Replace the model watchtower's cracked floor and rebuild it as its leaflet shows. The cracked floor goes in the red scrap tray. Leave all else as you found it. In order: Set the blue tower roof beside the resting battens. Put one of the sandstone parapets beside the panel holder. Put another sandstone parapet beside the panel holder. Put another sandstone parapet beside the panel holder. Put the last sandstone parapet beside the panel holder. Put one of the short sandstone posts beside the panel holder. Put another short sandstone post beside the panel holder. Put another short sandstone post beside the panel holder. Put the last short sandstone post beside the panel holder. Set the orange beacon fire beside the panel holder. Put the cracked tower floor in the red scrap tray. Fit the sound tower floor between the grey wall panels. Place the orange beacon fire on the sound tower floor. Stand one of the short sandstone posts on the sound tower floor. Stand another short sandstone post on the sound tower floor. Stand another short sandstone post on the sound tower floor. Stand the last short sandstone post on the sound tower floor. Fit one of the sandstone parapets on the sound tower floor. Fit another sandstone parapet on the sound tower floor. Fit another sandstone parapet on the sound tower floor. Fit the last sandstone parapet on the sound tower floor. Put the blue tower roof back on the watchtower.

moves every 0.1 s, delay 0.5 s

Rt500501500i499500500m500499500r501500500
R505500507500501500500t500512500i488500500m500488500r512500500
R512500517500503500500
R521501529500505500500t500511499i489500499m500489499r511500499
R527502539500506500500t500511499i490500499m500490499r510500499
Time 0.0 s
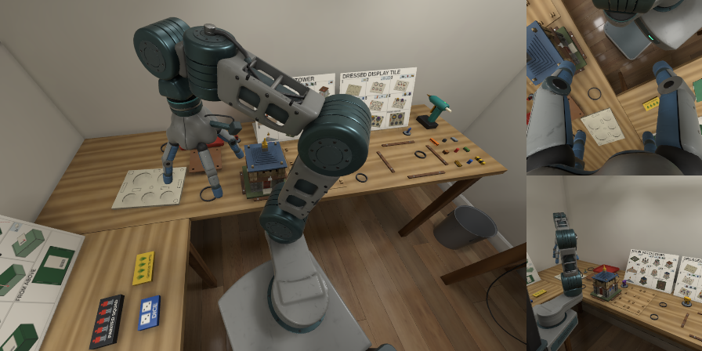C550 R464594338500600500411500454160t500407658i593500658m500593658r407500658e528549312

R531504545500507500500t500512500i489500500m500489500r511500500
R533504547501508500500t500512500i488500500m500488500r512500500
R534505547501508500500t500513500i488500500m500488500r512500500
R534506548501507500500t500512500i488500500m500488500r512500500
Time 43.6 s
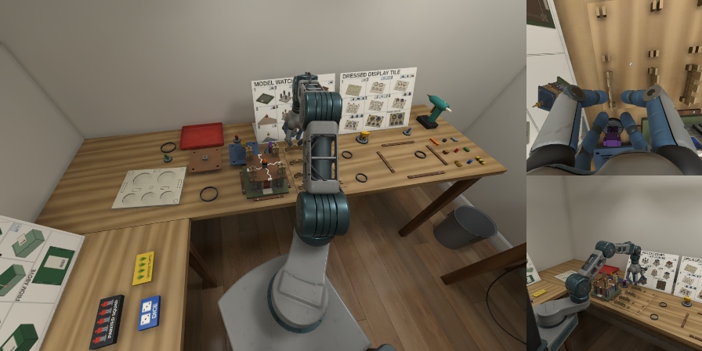C550 R537655437500600501432500426037t500472657i528500657m500528657r472500658e536573367

R474472469499519501500
R476477471499517500500
R480484475499514500500
R487495484499510500500
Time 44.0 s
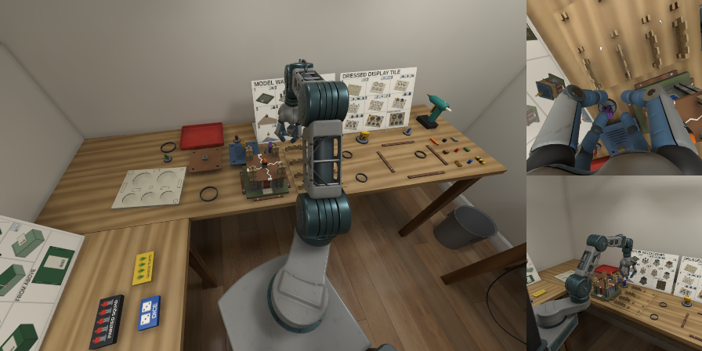C550 R527641426501600501414501449038t500472657i529500657m500528657r472500658e533561355

R494504493
R497507498
R499504500
hold
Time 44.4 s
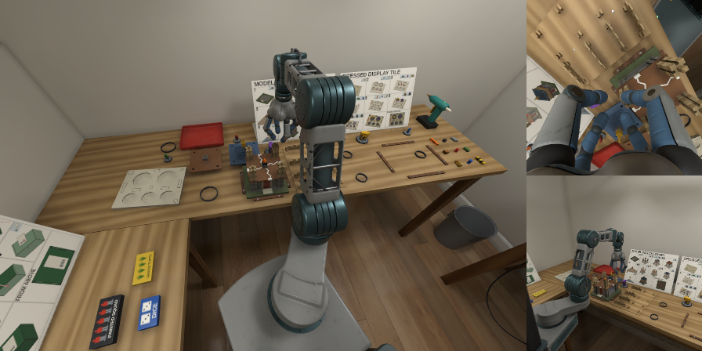C550 R517629413500600501403500474038t500472657i529500657m500528657r471500658e530554342

hold
R500507500
R500515499t500504500i495500500m500496500r506500500
R500522499
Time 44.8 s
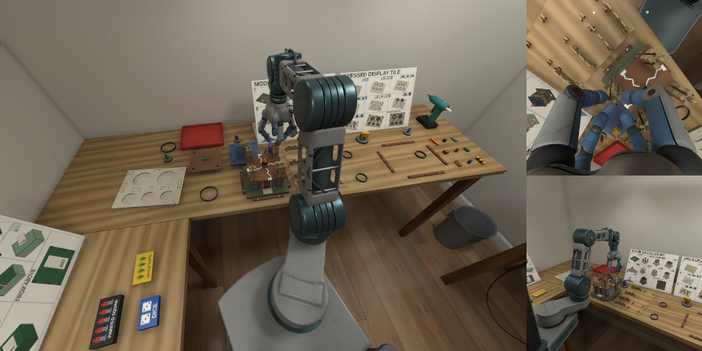C550 R513629408500600500401500483038t500472657i529500657m500528657r471500658e529552339

R500524500t500504500m500496500
R500520500t500504500i495500500m500496500r506500499
R500514500t500504500i495500500m500496500r506500499
R500507499t500504500i495500500m500496500r505500500
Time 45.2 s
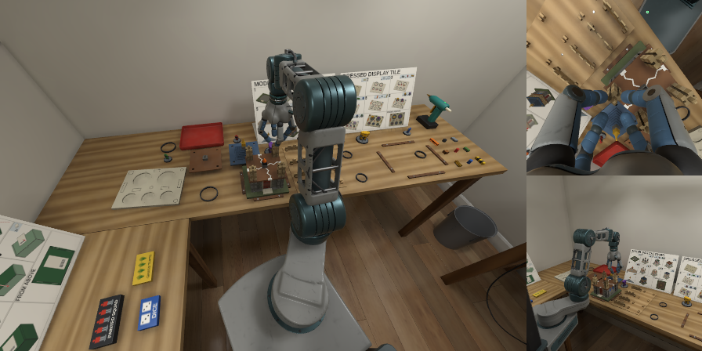C550 R513630409500600500401500483038t500472657i529500657m500528657r471500658e528552339

Rt500504500i501500500m500496500r499500500
Rt500501500i499500499m500499500r502500499
Rt500504498i491500496m500493497r509500496
Rt500508495i484500493m500487493r516500492
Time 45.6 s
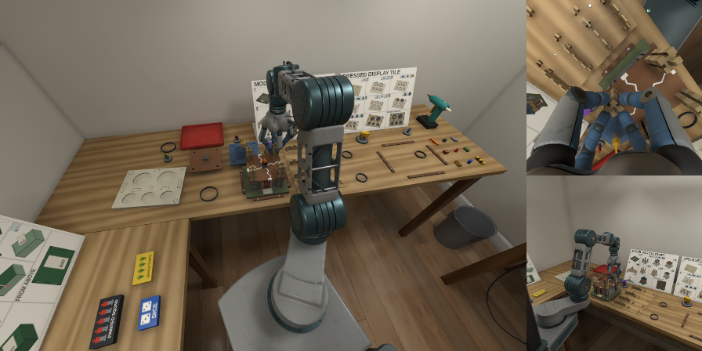C550 R513640408500600500401500483028t500477657i523500657m500524657r478500658e528553341

Rt500511494i481500491m500483491r520500490
R500499500t500509496i485500493m500486493r516500492
R500491500t500507497i488500495m500489495r513500494
R501484501
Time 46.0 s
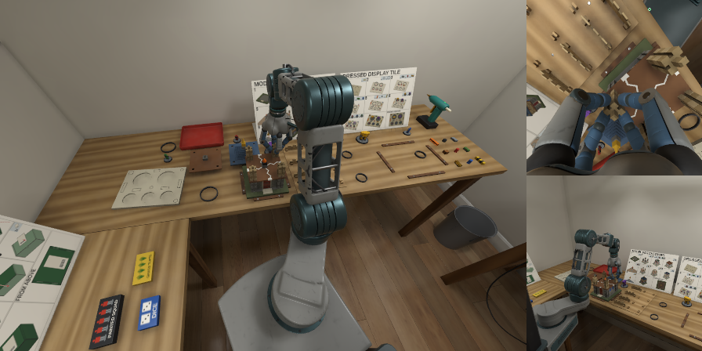C550 R513641408500600500401500483023t500479658i521500657m500521658r479500658e528553341

R505483503500500501500
R512489506
R525499512
R536507518
R542514522
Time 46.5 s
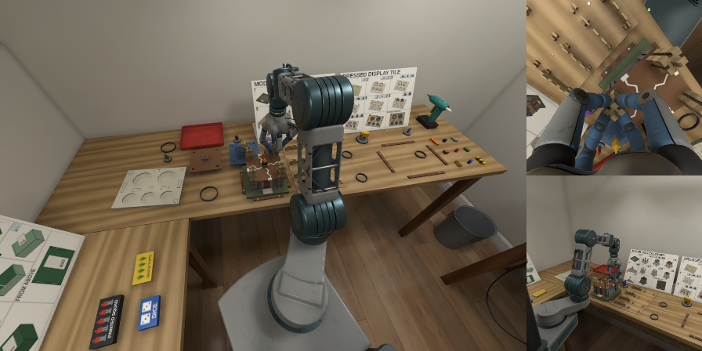C550 R513640408500600500401500483021t500480657i520500657m500520657r480500657e528553341

R544517522i487500493m500488494r514500493
R544519522t500509496i485500492m500486493r516500492
R544520522501501499500t500510495i483500491m500485492r518500491
R543522521m500484491
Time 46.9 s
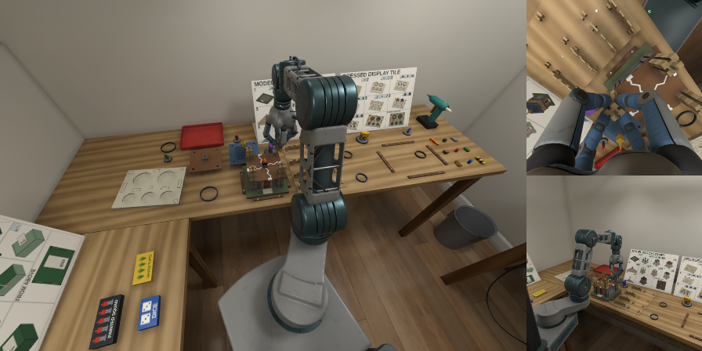C550 R519635411499600500401499483021t500480657i520500657m500520657r480500657e531554342

R541523520m500484492r519500491
R539525519500501500500
R534526517
R523524512
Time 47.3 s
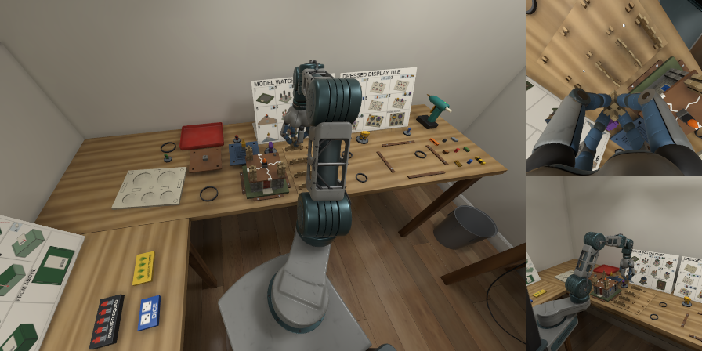C550 R537642420499600499402499483021t500480657i520500657m500520657r480500657e538559351

R511521506
R503516502
R500512500
Rt500506498i488500495m499489495r513500494
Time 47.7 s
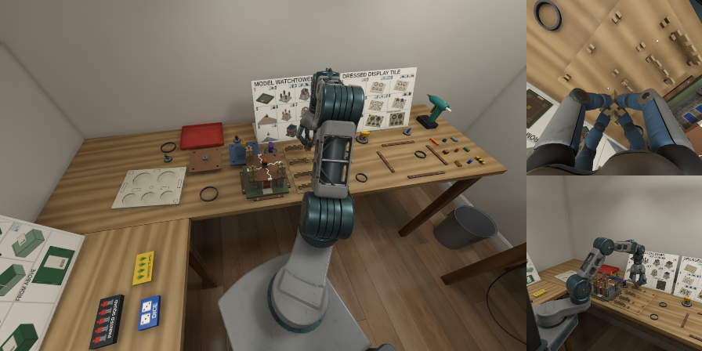C550 R554652429499600499401499484020t500480656i519500657m500520656r481500657e546567361

Rm499489495
R500501500m499489495
Rt500507497m499489495
Rt500506498i490500496m499491496r511500495
